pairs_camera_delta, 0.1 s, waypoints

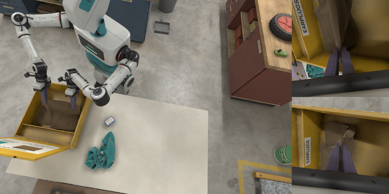R -705 28 1243, -18 82 55, 8 -55 83, 7. L -508 66 1250, -18 82 55, 7 -55 83, 8. Base. Camera 1330, 11 -41 -90

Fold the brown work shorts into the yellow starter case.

R: position x=+2 y=-8 z=+31 rotation rx=+2.7 ry=+0.5 rz=+0.1 grip=-2 | L: position x=+2 y=-8 z=+31 rotation rx=+2.6 ry=+0.5 rz=+0.1 grip=-2 | base forward=+0 left=+0 turn_left=+0.0
